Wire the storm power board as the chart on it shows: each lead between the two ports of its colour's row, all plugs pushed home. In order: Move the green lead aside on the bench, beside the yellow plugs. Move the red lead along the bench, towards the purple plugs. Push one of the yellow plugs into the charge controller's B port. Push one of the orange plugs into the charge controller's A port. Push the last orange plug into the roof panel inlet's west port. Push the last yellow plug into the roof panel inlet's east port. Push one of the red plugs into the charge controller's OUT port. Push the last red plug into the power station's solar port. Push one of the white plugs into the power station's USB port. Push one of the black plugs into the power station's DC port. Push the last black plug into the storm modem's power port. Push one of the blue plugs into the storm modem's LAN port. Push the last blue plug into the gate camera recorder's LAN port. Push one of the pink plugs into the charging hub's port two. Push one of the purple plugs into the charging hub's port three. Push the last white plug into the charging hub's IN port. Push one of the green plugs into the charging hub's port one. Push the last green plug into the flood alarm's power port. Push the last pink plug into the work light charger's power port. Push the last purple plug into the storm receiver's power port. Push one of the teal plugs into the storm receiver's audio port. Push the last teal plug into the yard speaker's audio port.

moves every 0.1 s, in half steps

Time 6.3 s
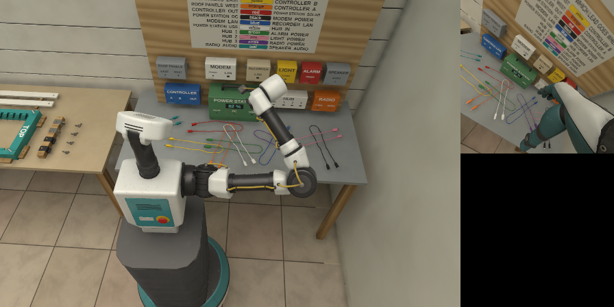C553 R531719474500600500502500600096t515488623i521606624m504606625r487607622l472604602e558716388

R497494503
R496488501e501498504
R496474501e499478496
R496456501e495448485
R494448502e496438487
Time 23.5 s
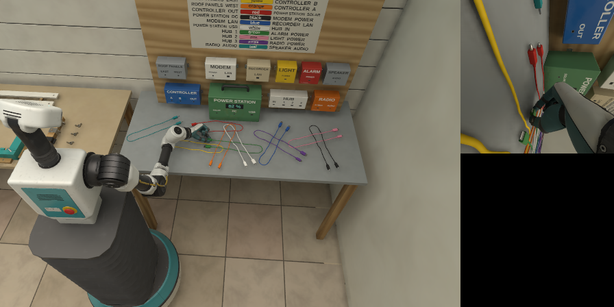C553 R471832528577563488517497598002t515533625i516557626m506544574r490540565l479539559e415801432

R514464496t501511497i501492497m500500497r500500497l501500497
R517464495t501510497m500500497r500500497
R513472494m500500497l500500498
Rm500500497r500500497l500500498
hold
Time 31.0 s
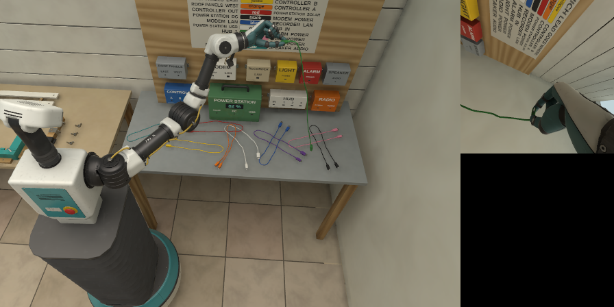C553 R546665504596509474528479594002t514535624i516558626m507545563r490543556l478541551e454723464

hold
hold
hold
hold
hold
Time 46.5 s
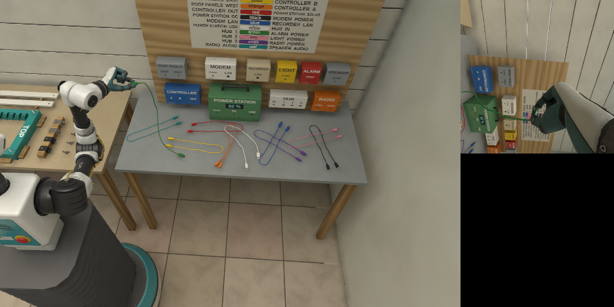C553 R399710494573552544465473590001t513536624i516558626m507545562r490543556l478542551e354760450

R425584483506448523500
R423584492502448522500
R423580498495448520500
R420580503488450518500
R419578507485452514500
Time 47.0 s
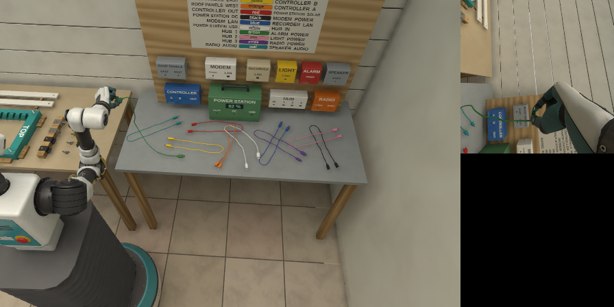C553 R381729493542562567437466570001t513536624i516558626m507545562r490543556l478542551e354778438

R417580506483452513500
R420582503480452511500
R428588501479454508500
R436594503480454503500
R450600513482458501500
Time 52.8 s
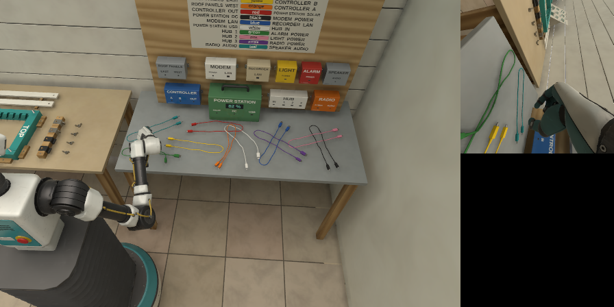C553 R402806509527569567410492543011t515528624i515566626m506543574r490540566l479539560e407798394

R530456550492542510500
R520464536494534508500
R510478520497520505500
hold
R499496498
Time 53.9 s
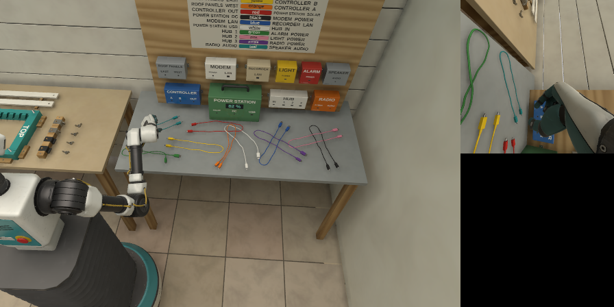C553 R408799517537574556424489564011t515528624i515566626m506543574r490540566l479539560e401797406

B526470500
B534461499
B538456499
B538457500
B532463500
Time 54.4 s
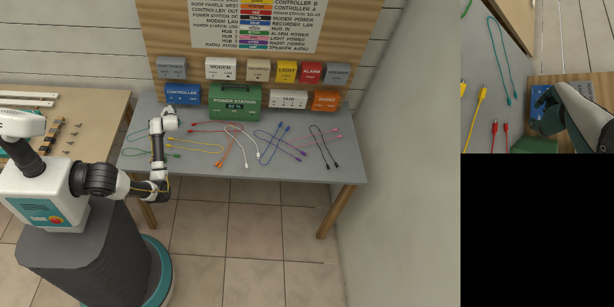C553 R429800534536574556424489564011t515528624i515566626m506543574r490540566l479539560e420797422

B523474500
B512486500
hold
hold
hold
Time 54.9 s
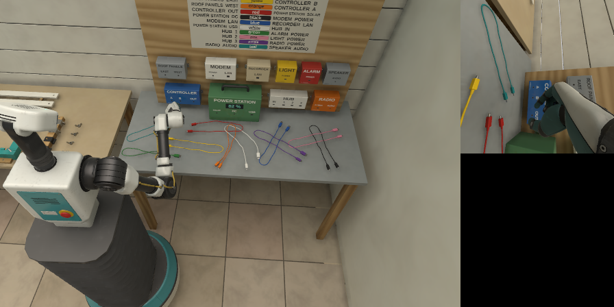C553 R434798539537574556424489564011t515528624i515566626m506543574r490540566l479539560e426797428

hold
hold
hold
hold
hold
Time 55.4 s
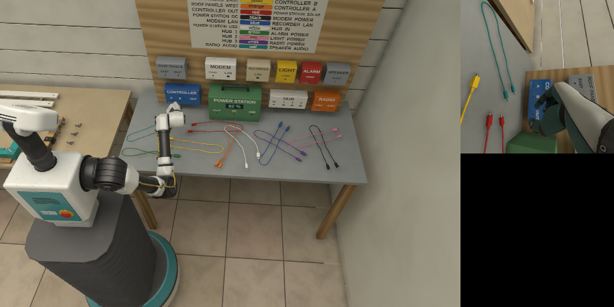C553 R435799540537574556424489564011t515528624i515566626m506543574r490540566l479539560e427797428

hold
hold
R509500512497512503500
R520506528493524506500
R527512540490536509500
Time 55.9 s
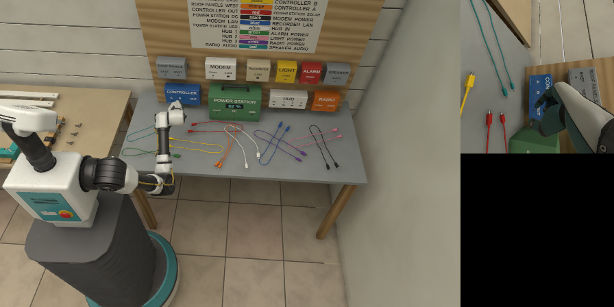C553 R437800542539576552429489570011t515528624i515566626m506543574r490540566l479539560e425797431

R529522546488542509500
R532532549486548510500
R531544547484550510500
R525552541486544508500
R518556530489536505500
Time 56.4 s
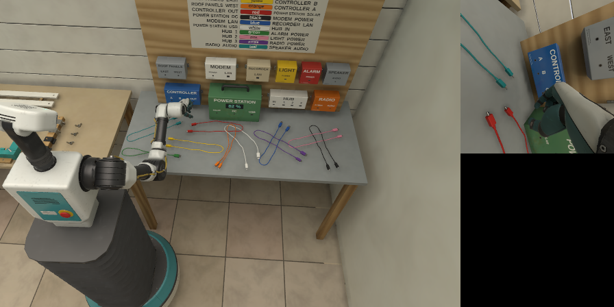C553 R446812554547586522464495593011t515528624i515566626m506543574r490540566l479539560e414791446

R511556518493524504500
R505552509496514501500
R501532502
R498510499
hold
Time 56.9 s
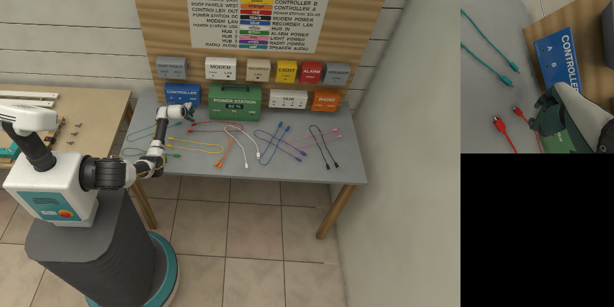C553 R447821556548587516473498596011t515528624i515566626m506543574r490540566l479539560e411789450

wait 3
R498496499500502500500
R499496498
R499494498
hold
hold
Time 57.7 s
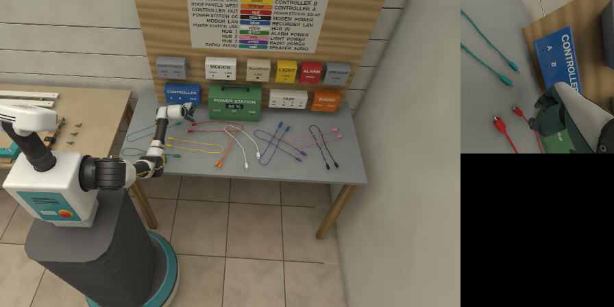C553 R447821555548587515473498596011t515528624i515566626m506543574r490540566l479539560e411789450

R498504499502498493500
R495512497506496484500
R495520495507494479500
R495518497507494479500
R498518499507498479500
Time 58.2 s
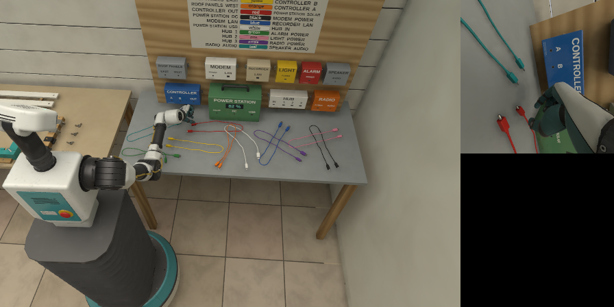C553 R447824556557580520470497595011t515528624i515566626m506543574r490540566l479539560e409792447

R495520497507500479500
R495522497507500479500
R495522497507500479500
R495526497507502479500
R495528497505500480500
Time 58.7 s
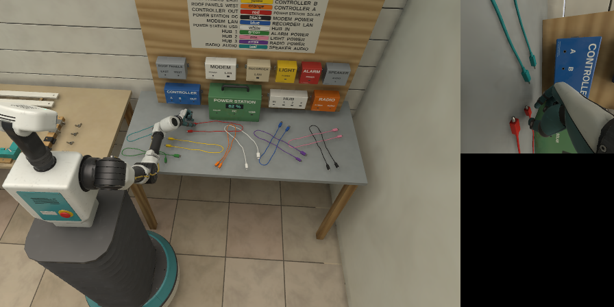C553 R447831556571566524470497595011t515528624i515566626m506543574r490540566l479539560e405794445

R495526497505500486500
R498518499
R498508499
hold
Rt502500500
Rt502505500i500494500
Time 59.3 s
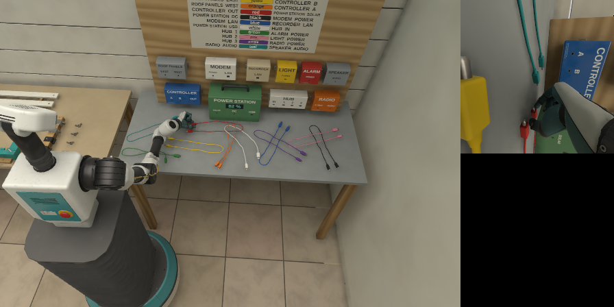C553 R447834556574563525470497595011t513528624i515566626m506543574r490540566l479539560e404794444

hold
Ri501494500
Rt502505500i501493500
Rt502505500i501492499
Rt501505500i501491499
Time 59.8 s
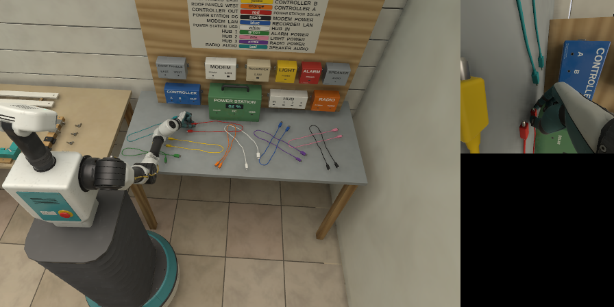C553 R447834556574562526470497595003t514534625i515560627m506543574r490540566l479539560e404794444

Rt501505500i501491499
Rt501505499i501493498l500500499
R501502496498500501500t502511496i502487495m500500497r500500498l500500498
Rt503517493i503482492r500500497l500500497
Rt503519493i503482492m500500497r500500497
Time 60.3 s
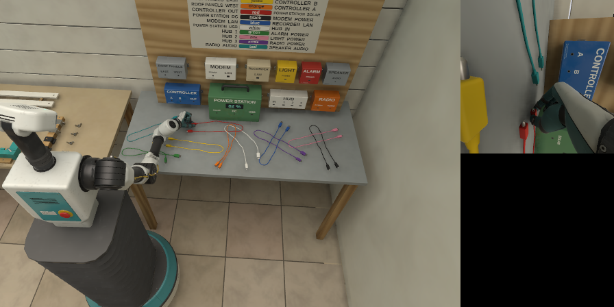C553 R447834556574563526469497595000t514535624i516557627m506543572r490540564l479540558e404794444

Rt503519494i504479492m500500497r500500497l501501497
Rm500500497r500500497
Rm500500497l501501498
Ri502478491m500500497r500500497l500500498
hold
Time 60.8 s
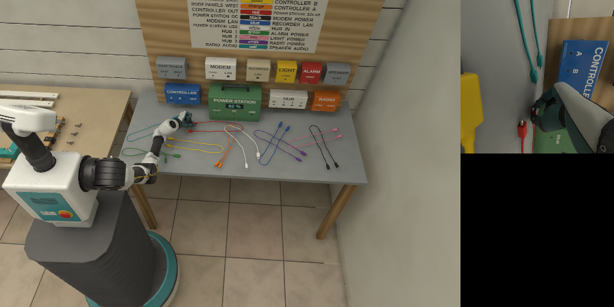C553 R447833556574562526470496595000t513537624i518557627m506543568r490540560l479541554e404794444

R498504494t504517494m500500497r500501497l500500498
R501492496
R501484496m500500497r500501498l500501498
R504476499t504516495i503481493m500501498r500501498
R507470502t503511497i502487496m500501498
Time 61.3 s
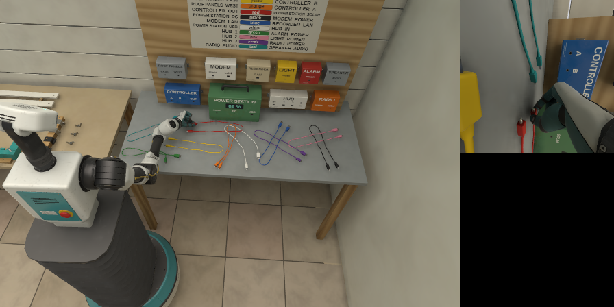C553 R447832555573563525470497595000t514536625i516557627m506544564r490541557l478541552e404795444

R514464505t503509497i502489496r499502499
R518462505
R513472503
R504486499
hold
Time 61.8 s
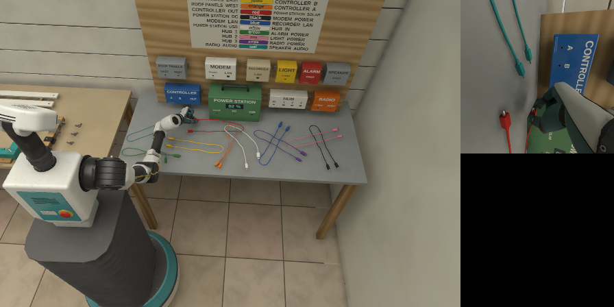C553 R451826557573563525470497595001t515534625i516557626m506545563r490543556l478541551e406793445

hold
hold
hold
R506478490501502496500
R513456480502506491500
R523432469501510487500
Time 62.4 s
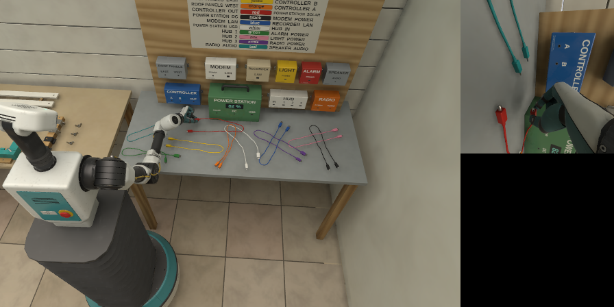C553 R452822555576561524471498596001t515534625i516557626m506545563r490543556l478541551e406794444

R527422464503510487500
R533414462502512485500t501512497i502489497m500500501
R538414463502512485500t501514496i502487496
R543412468503512487500t501515495i502485495m500501500
R549414468501510487500t502513496i502486495
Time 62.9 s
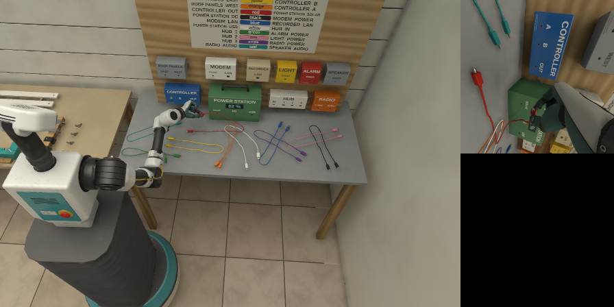C553 R461802546584551518480498598001t514535625i516557627m506545564r490543556l478541551e411796440

R555416475501510487500t502510497i502489496m500500499
R561418479501510487500
R564420483501510487500m500499500
R566420482501510487500
R564422483501510487500
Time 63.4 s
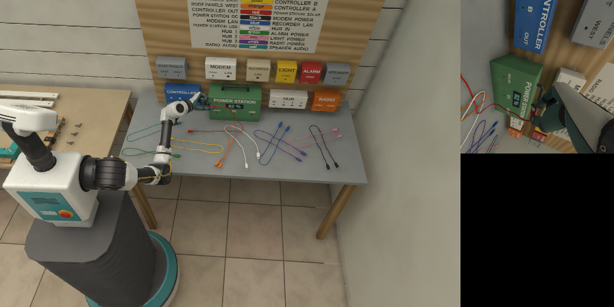C553 R477782541590542511488500599001t515535625i517557626m506545563r490543556l478541551e421792442

R564418485501508487500
R562416485501508487500
R563414487501508489500
R561416488501508489500
R559414488503506489500
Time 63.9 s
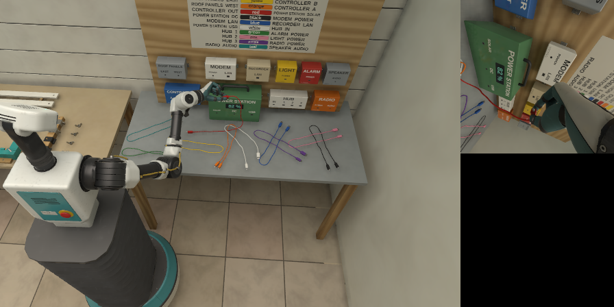C553 R493764538594534505494500600001t515535625i517557626m506545563r490543556l478541551e433783446

R557414489504506491500
R557412489504506491500
R557410489502506491500
R557412489502504491500
R555410489502504491500
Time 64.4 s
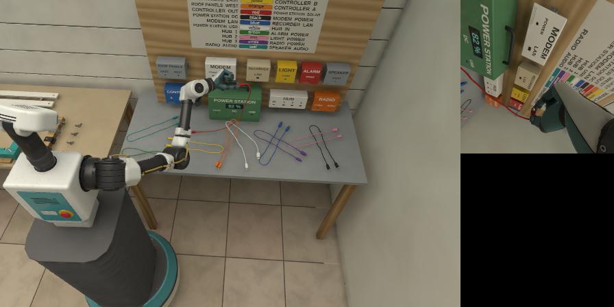C553 R509741535597526501500498600001t515535625i517557626m506545563r490543556l478541551e441772451

R551410488504504491500t501511496i501488496
R547406489504502493500t501510497i501489497
R544402488506502492500
R542402487506500492500t502510497r500500501
R540402485506500490500t502511497i502488496
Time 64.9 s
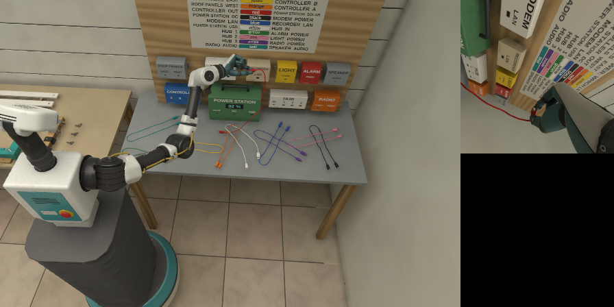C553 R522718533598520500502494600001t515535625i516557627m506545563r490543556l478541551e446758457

R538402486506500492500t502510497i502489496
R534400487506500492500
R529398486508498492500t501511497
R524396487508498492500
R517396487510498491500
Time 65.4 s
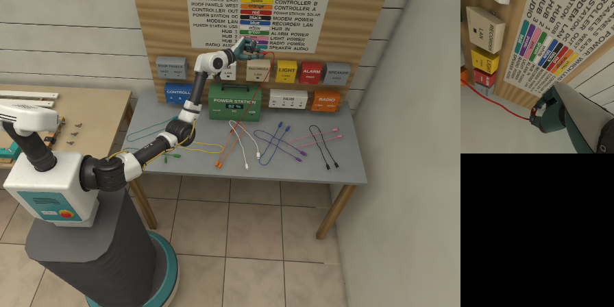C553 R531694530599513501501488599001t515535625i517557626m506545563r490543557l478541551e448741462

R511396487510496489500
R507402486508496490500i501488497
R507410486508496492500i501489497
R505426488507496494500
R503442489505496495500
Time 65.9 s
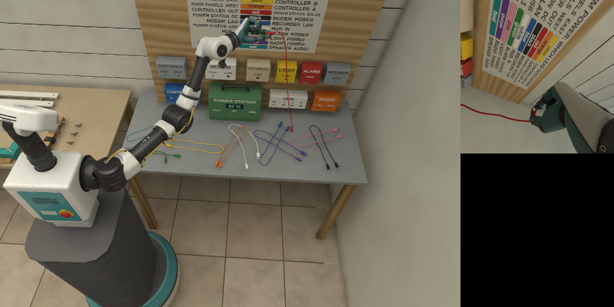C553 R534673528600506504497482598001t515535625i516557627m506545563r490543557l478541551e446725465

R500464492
hold
R495496497502500499500
R495496497
hold
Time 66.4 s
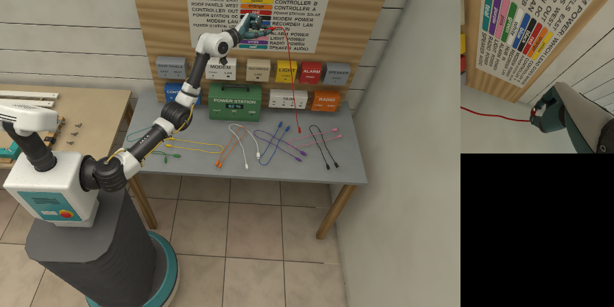C553 R535667528600505505496480598001t515535625i516557627m506545563r490543557l478541551e446723465

hold
hold
hold
R495496495
hold
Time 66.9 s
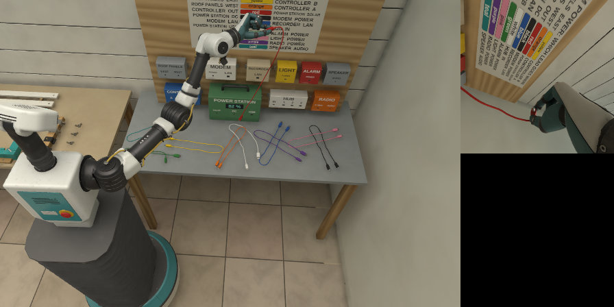C553 R535667527600505505496480598001t515535625i516557627m506545563r490543557l478541551e446723465

hold
hold
hold
hold
hold
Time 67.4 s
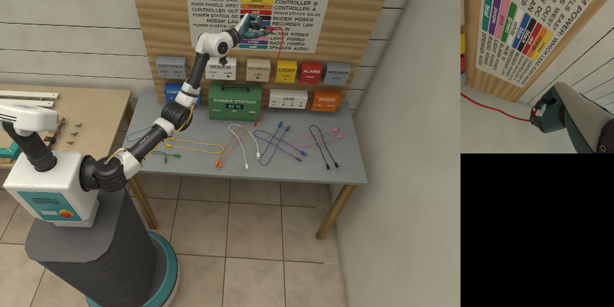C553 R535667527600505505496480598001t515535625i516557627m506545563r490543557l478541551e446723465

hold
hold
hold
hold
hold
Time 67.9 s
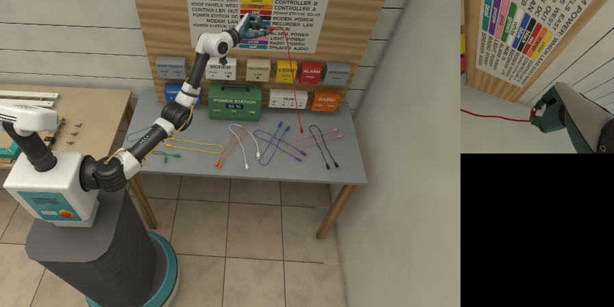C553 R535667527600505505496480598001t515535625i516557627m506545563r490543557l478541551e446723465

hold
hold
hold
B500499500
B499496500
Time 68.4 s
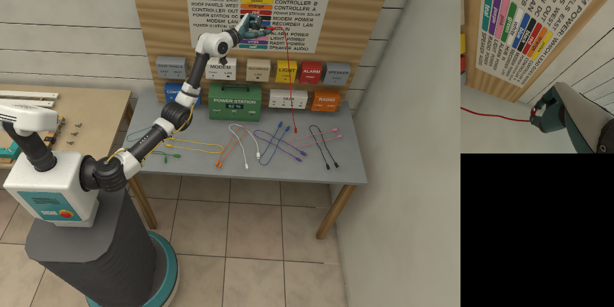C553 R535667527600505505496480598001t515535625i516557627m506545563r490543557l478541551e446723465

B498491500
B497486500
B496481500
B494476500
B493472500
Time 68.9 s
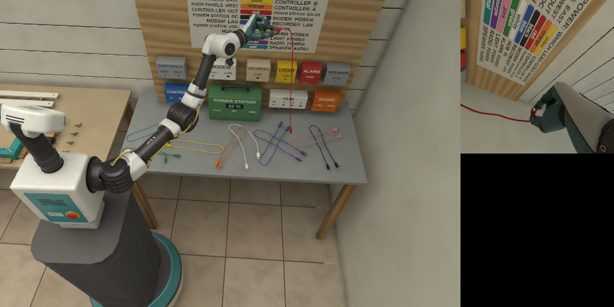C553 R542667526600505505496480598001t515535625i516557627m506545563r490543557l478541551e454723463

B493468500
B492465500
B491461500
B491458500
B490456500
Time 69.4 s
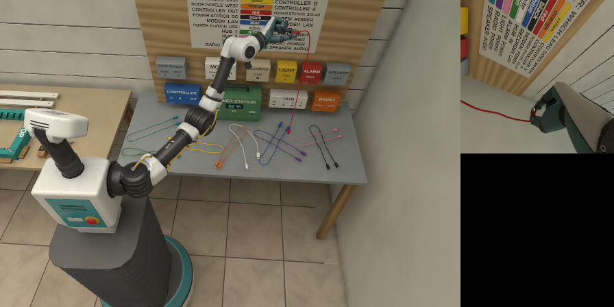C553 R560667521600505505496480598001t515535625i516557627m506545563r490543557l478541551e473723458

B490454500
B489452501
B489451501
B488450500
B489450500
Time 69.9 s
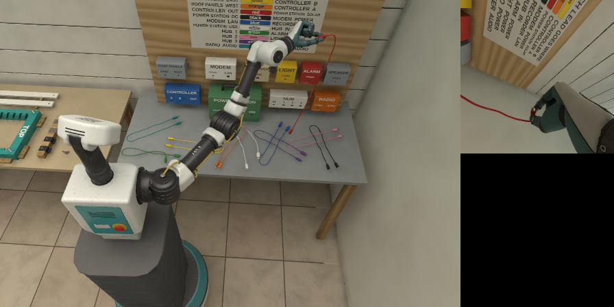C553 R585667515600505505496480598001t515535625i516557627m506545563r490543557l478541551e497723453

B489450500
B489452500
B489453500
B490455500
B490457500
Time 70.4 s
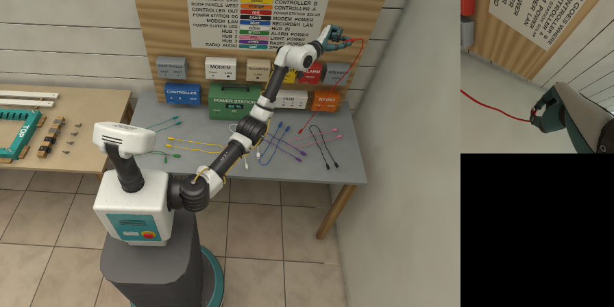C553 R609667509600505506495480598001t515535625i516557627m506545563r490543557l478541551e521723447

B491460500
B492464500
Rt500510497 B493467500
B493471500
B494475500
